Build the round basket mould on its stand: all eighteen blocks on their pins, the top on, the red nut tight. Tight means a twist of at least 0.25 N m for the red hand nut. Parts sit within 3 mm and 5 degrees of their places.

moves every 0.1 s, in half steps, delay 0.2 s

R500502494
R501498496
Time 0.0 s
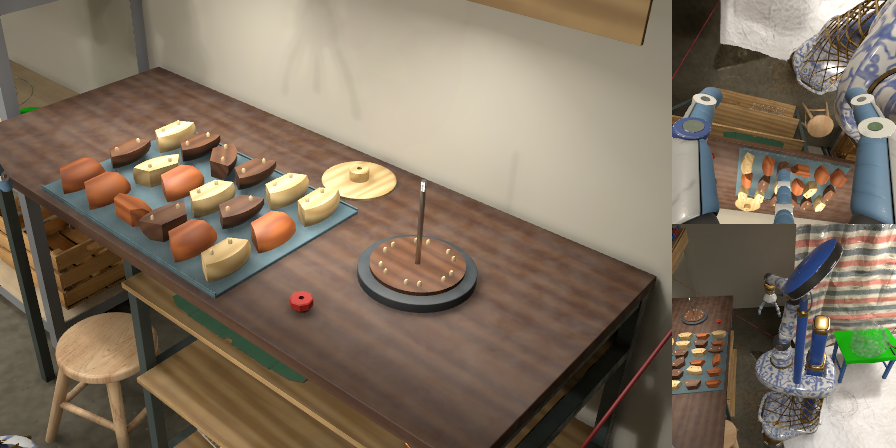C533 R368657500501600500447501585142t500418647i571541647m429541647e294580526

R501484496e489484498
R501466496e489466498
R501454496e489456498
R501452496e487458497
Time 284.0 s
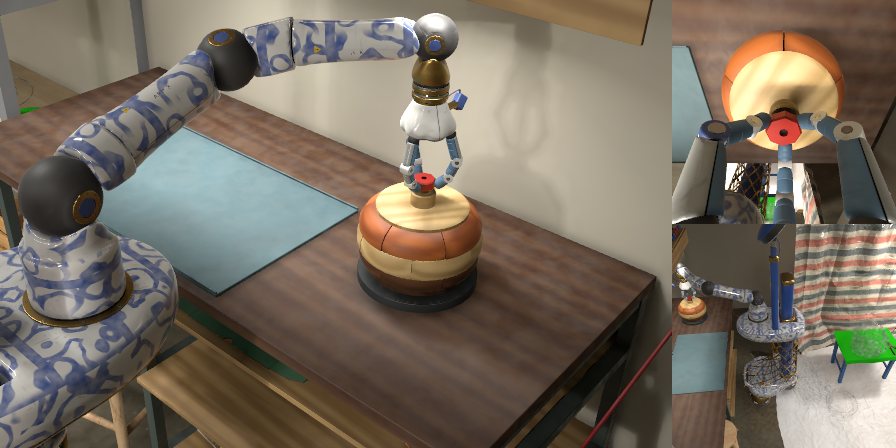C533 R540676560501600500522499402034t500475646i521513646m480514646e456623556

R496500499500614500500
R496500499500612500500e517520493
R496500499500596500500
R497500497501576498500
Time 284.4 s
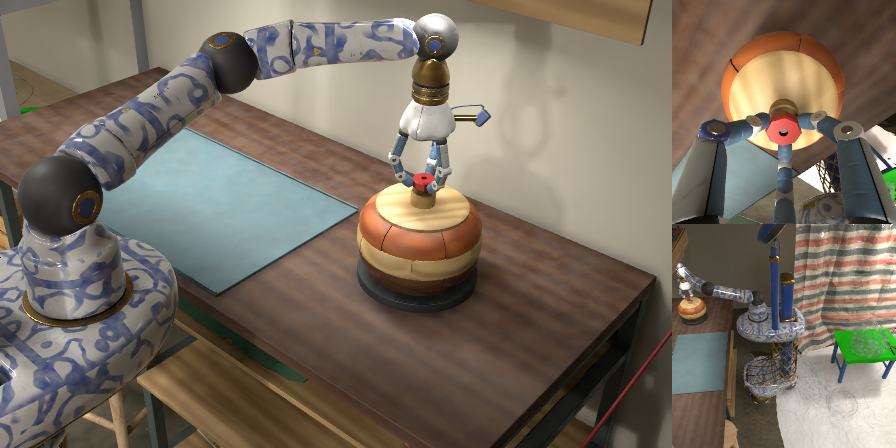C533 R539676560500600500443500418034t500474646i521513646m480513646e456624556

R497498497501546498500
R497498497500522500500
Rt500509497i488493495m510490495
Rt500510496i487492494
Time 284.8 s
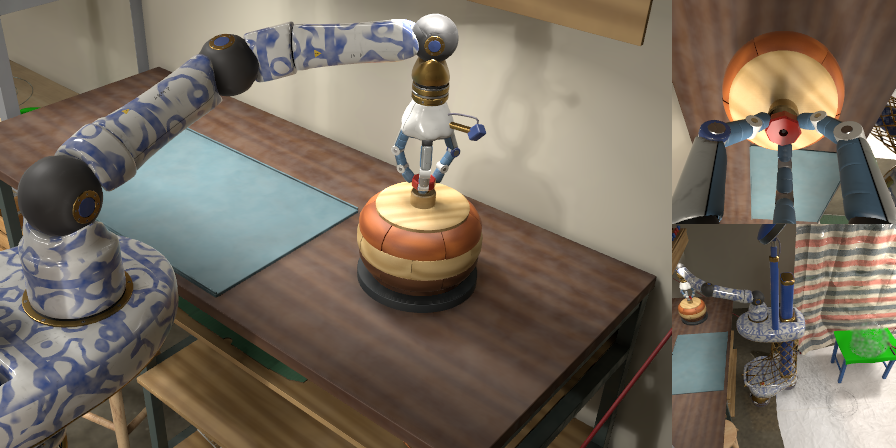C533 R539676560501600500408501460034t500474646i521513646m480513646e456625557

Rt500511496i486492494m512489494
Rt500513495i484491492m514488492
Rt500510496i487492494m511491494
Rt500503499i496497499m504497499
R497500497500498500500t500499500i501500500m499500500
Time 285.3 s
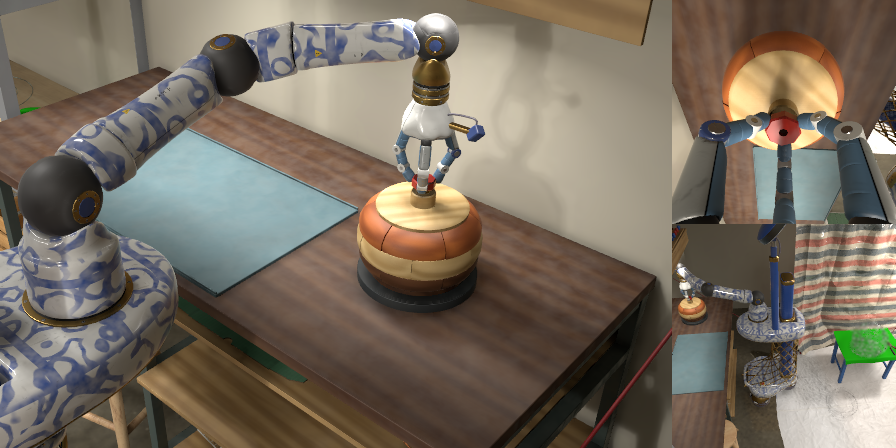C533 R539676560500600500407500463034t500474646i521513646m479513646e457625557

R497500497500494500500t500499500m499501500
R497500497500488500500t500498500i502501500m498501500
R495500496500466500500t500498500i502501500m498501500e515514492
R495502496500440500500t500494500i506503500m495503500
R497502497500412500500t500495500m495503500
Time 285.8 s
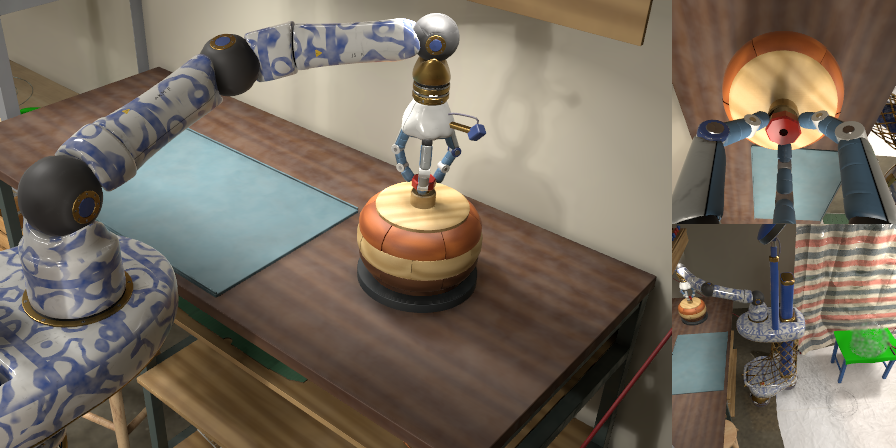C533 R539675560500600500409500459038t500472646i523514646m477514646e457625556

R497500497500392500500m495502500e514506491
R497500497501384498500
R497502497500382500500i501500500
R497500497500380500500e515504489
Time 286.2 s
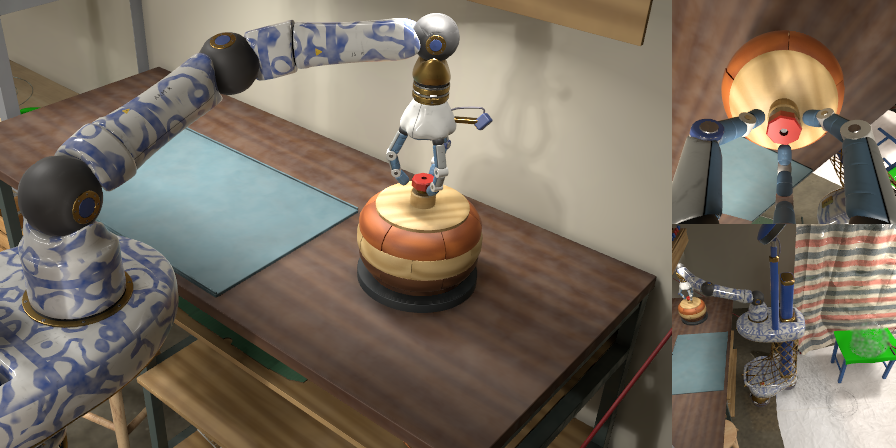C533 R539675560500600500447500415050t500467646i528517647m472517646e457624556

R497500497500380500500
R497502497500380500500
R497500497500380500500e515506489
R497498497500380500500
